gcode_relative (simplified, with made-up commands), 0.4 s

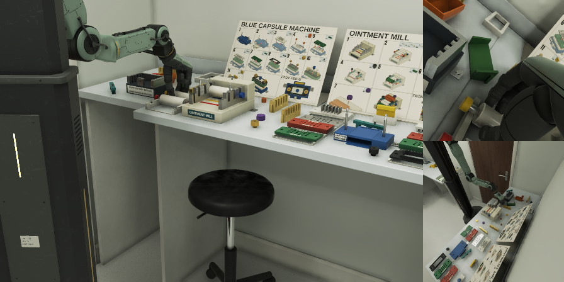R 587 -283 36, 0 0 -100, 85 -53 0, 28, tips 19 33 148, 31 80 150, 8 80 149, -14 50 71. Base. Camera -1262 -509 533, 94 5 -35, 5 -100 -1

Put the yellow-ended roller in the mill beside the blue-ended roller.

G91 G1 X-13.4 Y-14.5 Z81.2 A-4.6 B-7.4 C0.2 S13.1
M100 (ring) 0.0 0.9 -2.5
